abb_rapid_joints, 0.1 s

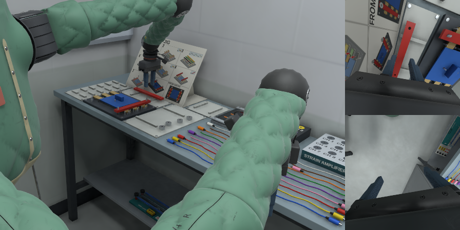R joints 82 30 -79 107 -95 98 -104, 721 -6 1073, 0 0 -100, 0 100 0, 110. L joints 107 50 112 77 -111 -59 32, 214 1079 894, 0 -1 -100, -49 -87 1, 36. Torso joints 723. Base. Camera 636 -671 1500, -15 91 -39, 98 19 5
T_ROB_R: MoveAbsJ [82.4,30.0,-79.2,106.7,-94.7,98.2,-104.3], vmax, fine, tool0;
T_ROB_R: g_MoveTo 110.0;
T_ROB_L: MoveAbsJ [107.1,49.6,112.3,77.3,-110.8,-59.4,31.8], vmax, fine, tool0;
T_ROB_L: g_MoveTo 35.5;
Set_torso [723.1];
Set_base [0.0,0.0,0.0];

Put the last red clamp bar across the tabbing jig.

T_ROB_R: MoveAbsJ [82.4,30.1,-79.2,106.7,-94.7,98.2,-104.4], vmax, fine, tool0;
T_ROB_L: MoveAbsJ [106.8,50.2,113.4,76.9,-110.6,-58.2,28.2], vmax, fine, tool0;
